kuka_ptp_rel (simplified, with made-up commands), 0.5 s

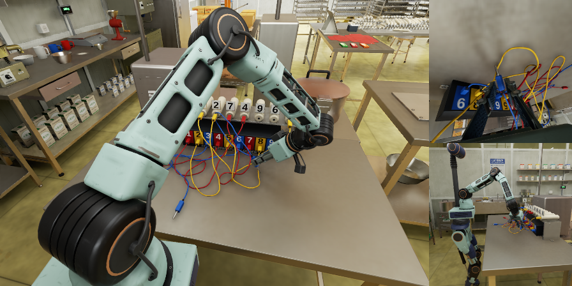R joints 19 58 -38 94 78 74 36, 516 -245 922, 40 48 -78, -76 65 1, 25. Torso joints 425. Base. Camera -110 -181 1465, 79 13 -60, 14 -99 -3

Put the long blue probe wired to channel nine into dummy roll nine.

PTP_REL {A1 -0.55, A2 0.72, A3 0.69, A4 -0.05, A5 0.75, A6 -1.30, A7 -0.14}
GRIP(0.0)
